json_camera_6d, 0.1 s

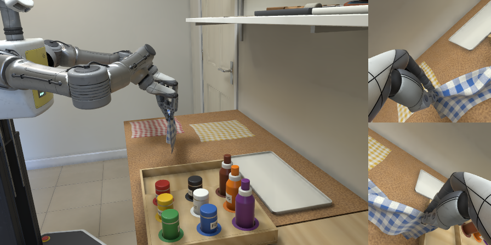R -55 -23 1223, 13 94 31, 99 -13 -1, 0, tips 17 44 135, 18 56 136, 7 49 68, -11 46 60. L -60 -86 1410, 13 94 31, -99 13 2, 0, tips 17 -43 134, 18 -57 135, 7 -48 68, -11 -46 60. Base. Camera 568, -4 -95 -32
{"right": {"position": [-0.055, -0.023, 1.223], "rotation": [-0.027, -0.304, 0.952, 0.991, -0.130, -0.014], "gripper": 0.000, "thumb": [0.017, 0.044, 0.135], "index": [0.018, 0.056, 0.136], "middle": [0.007, 0.049, 0.068], "ring": [-0.011, 0.046, 0.060]}, "left": {"position": [-0.060, -0.086, 1.410], "rotation": [0.021, 0.315, -0.949, -0.992, 0.127, 0.020], "gripper": 0.000, "thumb": [0.017, -0.043, 0.134], "index": [0.018, -0.057, 0.135], "middle": [0.007, -0.048, 0.068], "ring": [-0.011, -0.046, 0.060]}, "base": [0.000, 0.000, 0.000]}

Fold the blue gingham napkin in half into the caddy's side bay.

{"right": {"position": [-0.056, -0.023, 1.223], "rotation": [-0.026, -0.305, 0.952, 0.991, -0.130, -0.014], "gripper": 0.000, "thumb": [0.022, 0.081, 0.118], "index": [0.025, 0.021, 0.117], "middle": [0.007, 0.048, 0.068], "ring": [-0.011, 0.046, 0.060]}, "left": {"position": [-0.060, -0.087, 1.409], "rotation": [0.021, 0.315, -0.949, -0.992, 0.128, 0.020], "gripper": 0.000, "thumb": [0.020, -0.072, 0.120], "index": [0.023, -0.029, 0.119], "middle": [0.007, -0.048, 0.068], "ring": [-0.011, -0.046, 0.060]}, "base": [0.010, 0.015, -0.109]}
